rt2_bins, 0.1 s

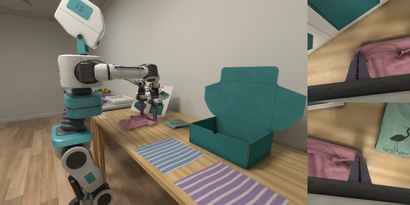R 532 -63 38, -1 0 -100, 9 -100 0, 2. L 528 141 39, -1 -1 -100, -5 -100 1, 3. Base. Camera -98 -1043 405, 52 83 -20, 84 -54 0

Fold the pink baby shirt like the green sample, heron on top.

0 128 128 128 128 128 128 250 128 128 128 128 128 128 252 128 128 128
